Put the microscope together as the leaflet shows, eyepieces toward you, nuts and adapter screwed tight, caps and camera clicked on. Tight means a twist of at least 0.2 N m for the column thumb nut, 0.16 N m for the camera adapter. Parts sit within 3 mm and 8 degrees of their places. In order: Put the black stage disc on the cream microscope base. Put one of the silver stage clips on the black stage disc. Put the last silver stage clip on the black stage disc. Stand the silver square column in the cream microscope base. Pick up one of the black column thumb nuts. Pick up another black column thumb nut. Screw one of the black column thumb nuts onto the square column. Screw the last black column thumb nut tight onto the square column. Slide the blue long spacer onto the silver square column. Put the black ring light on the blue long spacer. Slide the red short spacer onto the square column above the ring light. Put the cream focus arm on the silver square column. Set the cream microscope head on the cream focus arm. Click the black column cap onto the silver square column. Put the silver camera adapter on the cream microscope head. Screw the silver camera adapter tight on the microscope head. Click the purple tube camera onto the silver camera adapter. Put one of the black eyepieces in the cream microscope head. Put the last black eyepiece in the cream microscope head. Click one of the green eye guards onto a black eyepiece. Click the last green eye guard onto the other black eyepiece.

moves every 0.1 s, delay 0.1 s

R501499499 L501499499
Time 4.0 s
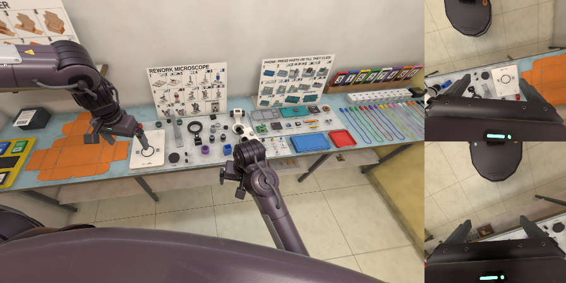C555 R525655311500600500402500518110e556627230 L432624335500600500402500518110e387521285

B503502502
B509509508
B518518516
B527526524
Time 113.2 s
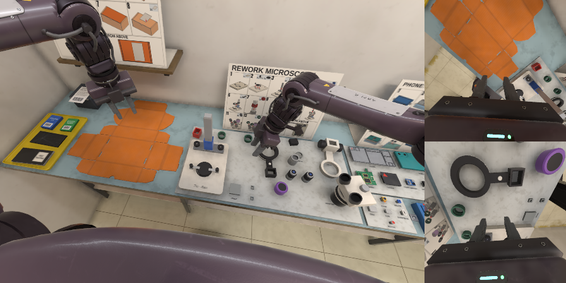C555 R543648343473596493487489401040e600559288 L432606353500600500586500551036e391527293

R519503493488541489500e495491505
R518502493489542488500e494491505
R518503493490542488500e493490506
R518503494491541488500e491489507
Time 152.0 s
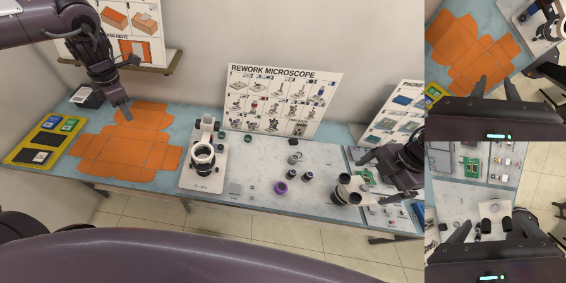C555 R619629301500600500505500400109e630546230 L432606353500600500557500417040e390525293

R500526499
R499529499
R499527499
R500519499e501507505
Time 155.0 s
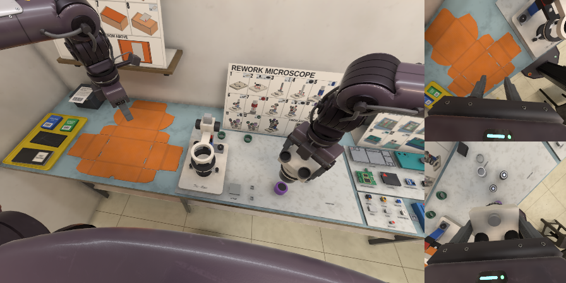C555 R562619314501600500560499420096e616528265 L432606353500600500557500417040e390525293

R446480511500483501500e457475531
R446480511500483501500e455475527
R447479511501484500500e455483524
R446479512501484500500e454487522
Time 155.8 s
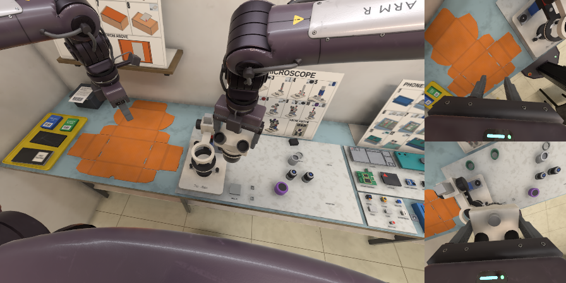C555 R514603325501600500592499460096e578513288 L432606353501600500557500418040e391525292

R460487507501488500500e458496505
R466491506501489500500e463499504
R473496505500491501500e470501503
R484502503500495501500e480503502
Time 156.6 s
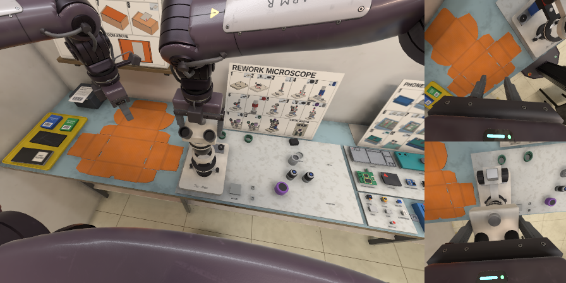C555 R493602331500600501598500482096e555512291 L433606353501600500557500417040e391525293

hold
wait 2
R503497498
hold
hold
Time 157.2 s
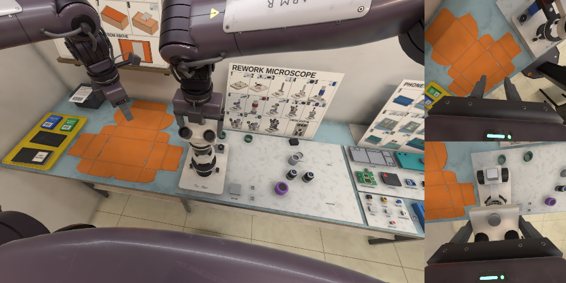C555 R493602331500600501598500482096e556512291 L433606353501600500557500417040e391525293

hold
hold
hold
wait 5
R502502498
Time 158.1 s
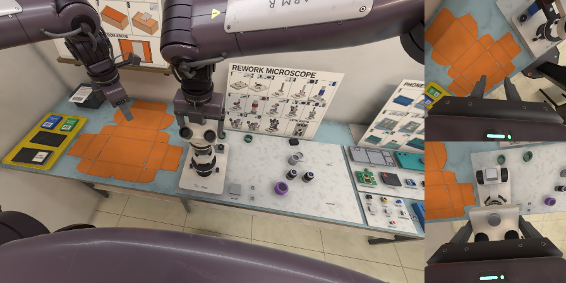C555 R493602331500600501598500482096e556512291 L433606353501600500557500417040e391525293

R502507497
R502507497
R502504498
R501503498499500501500
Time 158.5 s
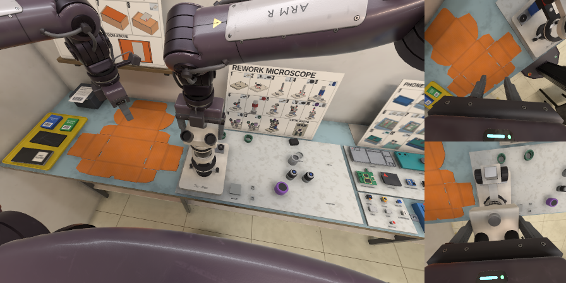C555 R494605330500600501598500482096e556513292 L433606353501600500557500417040e391525293

R501502498
R501503498500500500500
R501504498
R501508498
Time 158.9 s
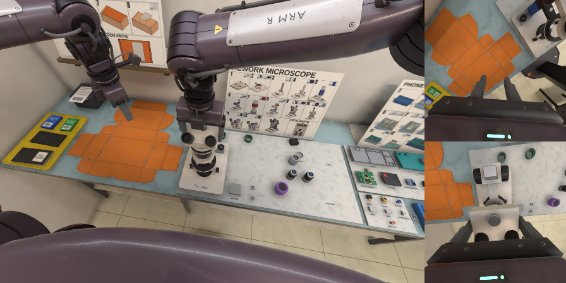C555 R494608330500600501598500482096e556515293 L433606353501600500556500417040e391525293

R501510498
R501511498
R501510498
R501508498
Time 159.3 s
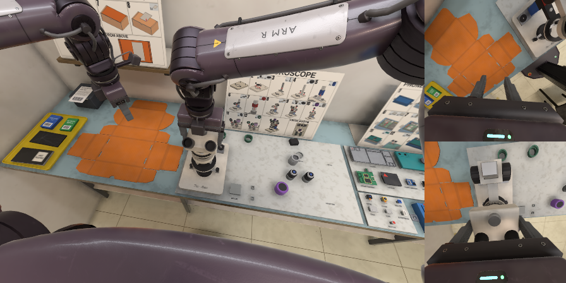C555 R494613330500600500598500482096e556518295 L433606353501600500557500417040e391525292

R501506498
R501505498
R501503498
hold
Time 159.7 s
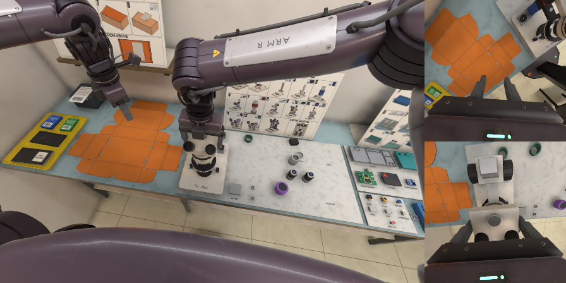C555 R494618330500600500598500482096e556520296 L433606353501600500557500417040e391525292

hold
hold
R501497499500500500500
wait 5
R501497498
hold
R501499498500500500514
R501499498500500500509
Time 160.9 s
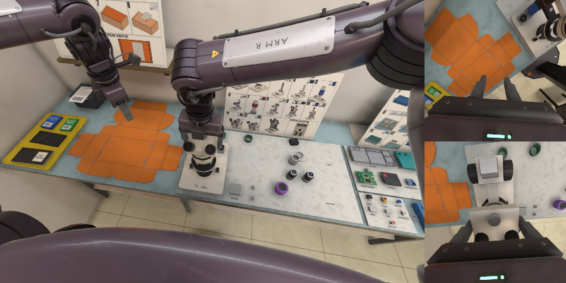C555 R494618330501600501598500482096e555520296 L433606353501600500556500417040e391525293

hold
hold
R501498499
R501492499500500501500
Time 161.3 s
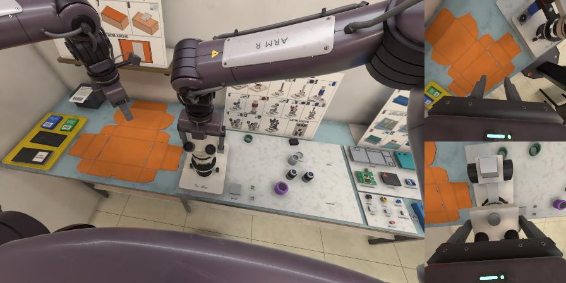C555 R494618331501600501598500482105e555520296 L433606353501600500557500418040e391525293

R502483498
R506473499500503500500
R512470501500509500500
R528481508500521500500
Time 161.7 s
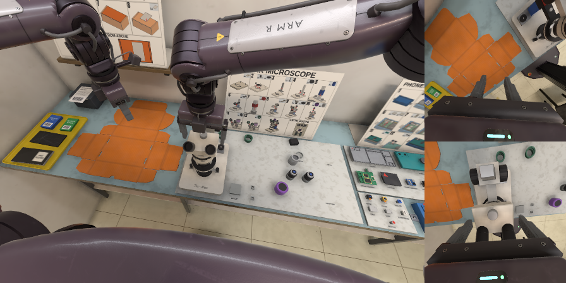C555 R495609331500600501598500478105e557517294 L433606353501600500556500417040e391525293

R544494514500531500500
R550500516499535500500e532505498
R550502516499536501500e527499494
R548505515500536500500e525502495
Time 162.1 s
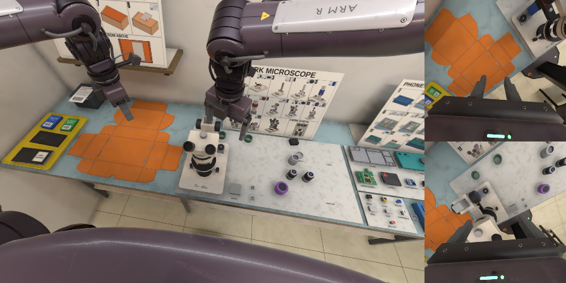C555 R514606337500600500577500436105e570516293 L433606353500600500556500417040e391525293

R546508514501536500500e525510498
R545513514500536500500e524515500
R546518515500537500500e521518501
R544522514500536500500
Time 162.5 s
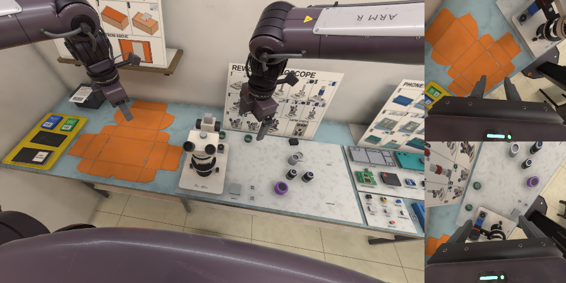C555 R532610343499600500537501407105e582520291 L433606353501600500556500417040e391525293

R542525513500536500500
R541527513500536500500
R541527513500535500500
R541527513500535499500
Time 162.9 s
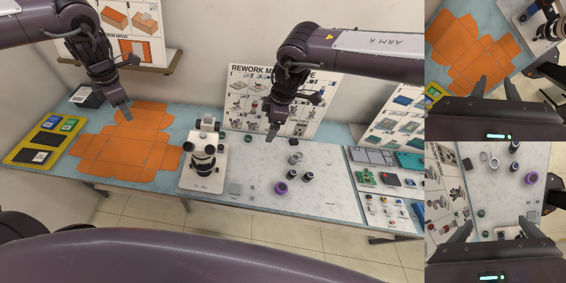C555 R553623350499600500474500403105e591529290 L432606353501600500557500417040e391525293

R541528512500536499500e506521502
R541528512501536500500
R541527513501535500500
R540527513500535500500
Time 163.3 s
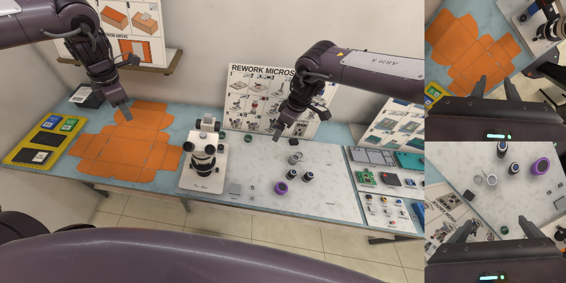C555 R571636356500600500427500432105e596539290 L432606353501600500556500417040e391525293

R538527512500534500500
R534525510501530500500
R529523509501525500500
R523522507501520499500
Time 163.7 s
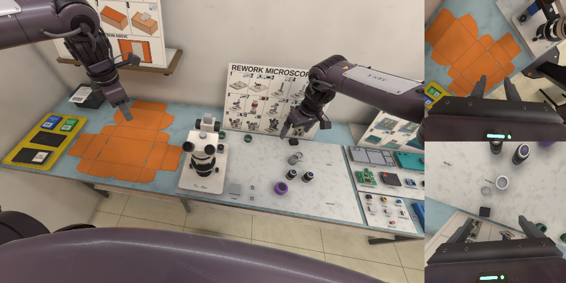C555 R587648361500600500403500475105e595550291 L432606353501600500556500417040e390525292

R517520504500515499500
R510516502500509500500
R505512500501504500500
hold
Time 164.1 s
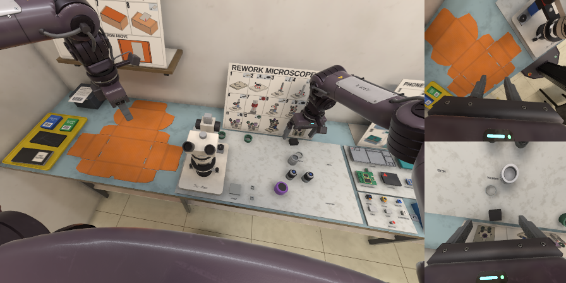C555 R594656364500600500400500495105e590559294 L432606353501600500557500417040e390525292

hold
R500499498500500500500
hold
R500501498
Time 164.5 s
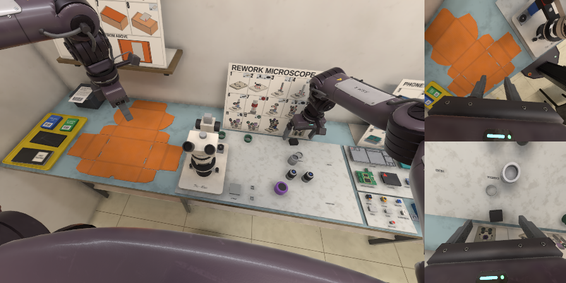C555 R594658364500600500400500496105e590560294 L432606353501600500556500417040e390525293

R500504498
R499509497
R500514497
R501516498
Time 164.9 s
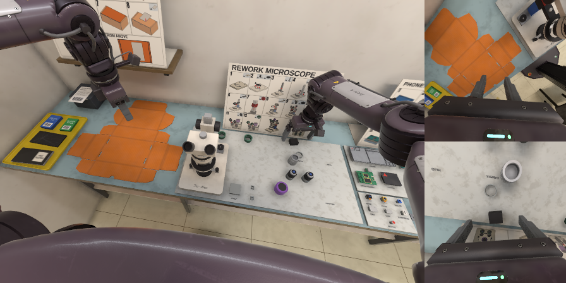C555 R594661364500600500400500496105e588561294 L432606353501600500556500417040e390525293

R500513498
R499508497
R500504497
hold
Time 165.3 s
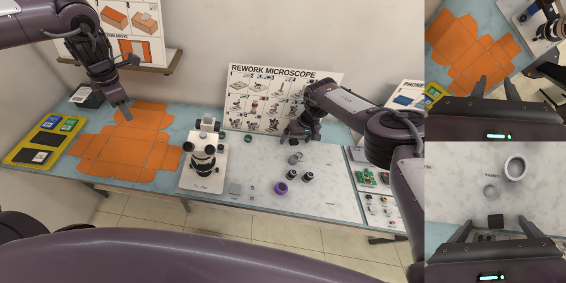C555 R594666364500600500400500496105e585566295 L432606353501600500556500417040e391525292

hold
hold
hold
R500498496
R499498495
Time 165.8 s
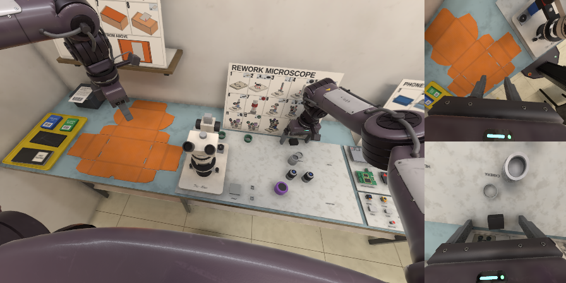C555 R594666364500600500400500496105e584566295 L432606353501600500557500417040e390525292

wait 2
R500499497500500500460
R500499497500500500460
R500499497500500500460
hold
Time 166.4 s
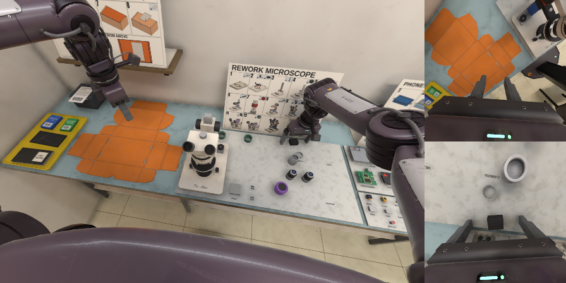C555 R594666364500600500400500496105e585566295 L432606353501600500557500417040e390525292

R500499497500500500460
R500499497500500500460
R500499497500500500460
R500499497501500500460
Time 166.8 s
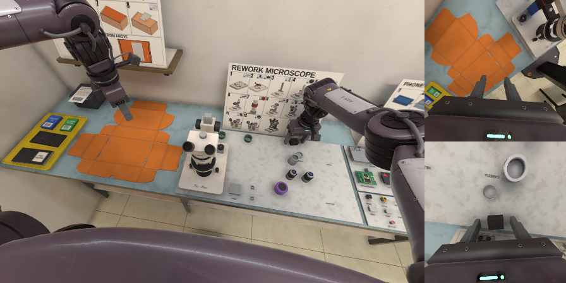C555 R594666364500600500400500496065e585566295 L432606353501600500556500417040e390525293

R500499497501500500461
hold
R500499497
hold
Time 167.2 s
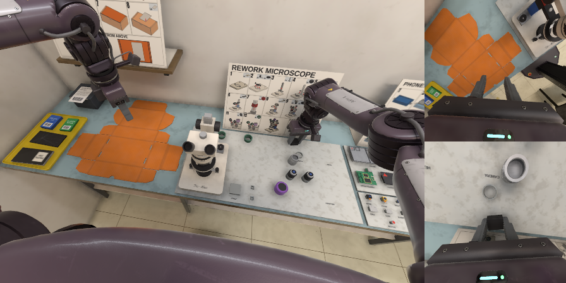C555 R594666364500600501400500496033e586566295 L432606353501600500556500417040e390525293

hold
R500494497
R500488497
R496481497500497500500
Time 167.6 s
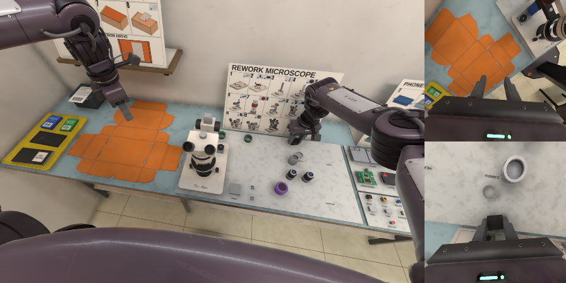C555 R594665364501600501400501496033e587565294 L432606353501600500557500417040e390525292

R489475496499491500500
R480472495499482500500
R470471494500473500500
R462472494500467500500e497476502
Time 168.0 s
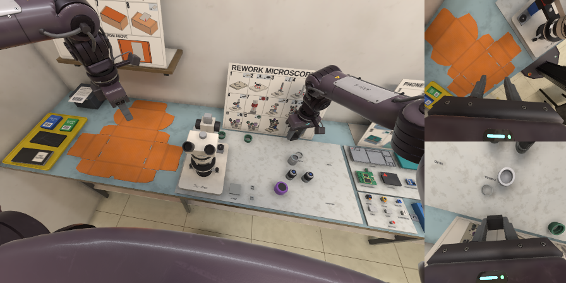C555 R587654363501600500403501475033e591557293 L432606353501600500556500417040e390525292

R458473494500464501500e490474504
R456473494499462501500e487477506
R456473494500461500500
R456473494500461500500
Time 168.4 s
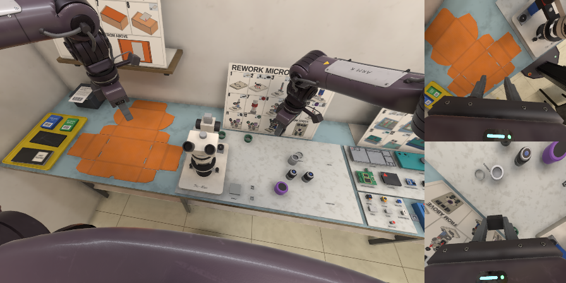C555 R568642361500600500432500427033e590546294 L432606353501600500556500417040e391525293

R456473494500462500500
R457473494500462500500
R457473494500461500500
R456473494500461500500e469478504
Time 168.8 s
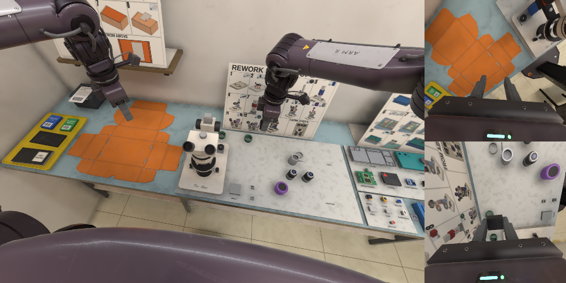C555 R548630360500600501486501401033e583536296 L432606353501600500557500417040e391525293

R456473494500462500500
R457473494499462501500
R457473494499461501500
R457473494500461500500
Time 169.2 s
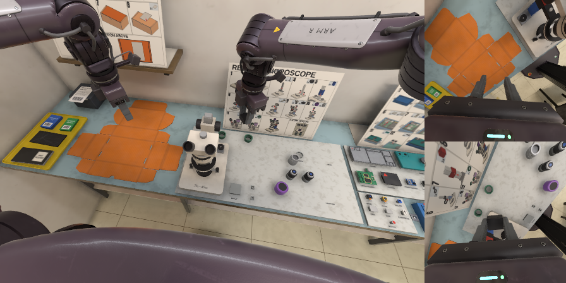C555 R529618358500600499545500410033e570526297 L433606353501600500557500418040e391525293

R457473495501462500500
R459475495500464501500
R464479494500467501500
R470485495500472500500
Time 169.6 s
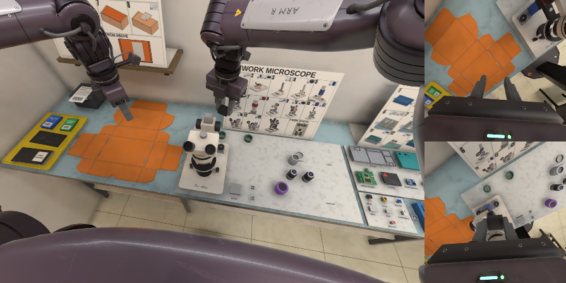C555 R510607357500600499586500449033e554519295 L433606353501600500557500418040e391525293

R475490496500477500500e471495494
R481497497500483501500
R489504497500489501500
R496506498500495500500
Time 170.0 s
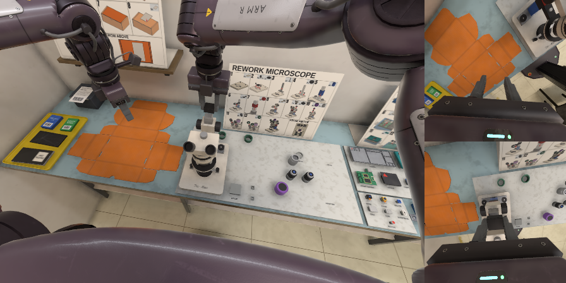C555 R499604356500600499598500480033e544516293 L433606353501600500557500418040e392525293

R500503499
R501500498501500501500
hold
R501499498500500500500
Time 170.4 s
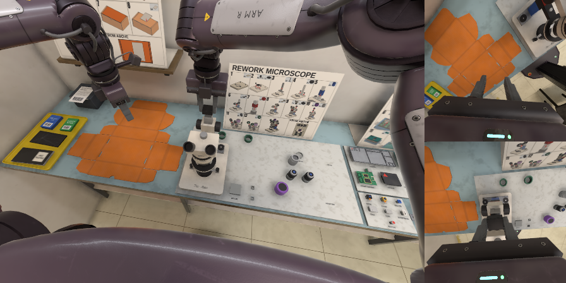C555 R498606356499600500598501482033e543517293 L433606353501600500557500417040e391525293

hold
hold
hold
hold
hold
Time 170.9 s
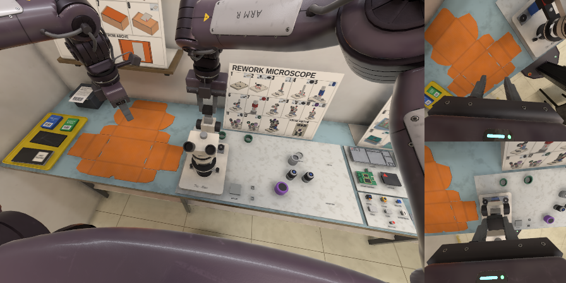C555 R498606356500600499598500482033e543517293 L433606353501600500557500418040e391525293

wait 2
R502499499
R502499500
hold
R501500498
hold
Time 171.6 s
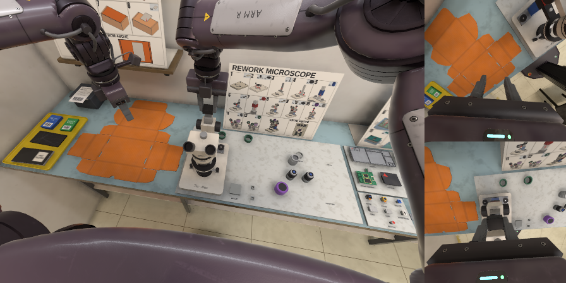C555 R498606356500600499598500482033e543517293 L433606353501600500557500417040e391525293

hold
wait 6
R501505498501500500500
R501511498
R502511499501501500500
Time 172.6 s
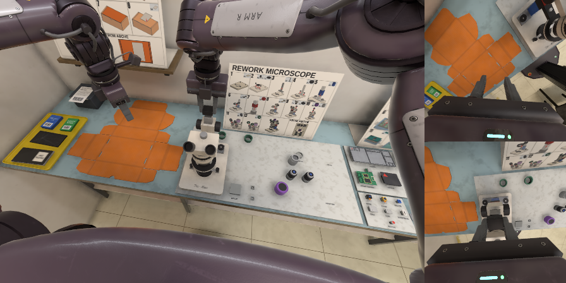C555 R498607356500600500598500482033e543517293 L433606353501600500557500417040e391525293

R502508499
R501507498e497511505
R501507498e497512505
R501506498500500500500
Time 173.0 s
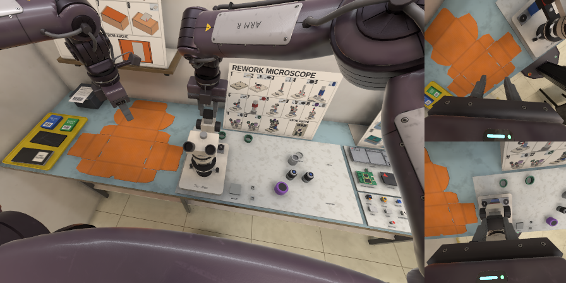C555 R498612356500600500598500482033e544520295 L433606353501600500557500418040e391525293

R501504498
R501504498
R501504498
R501505498
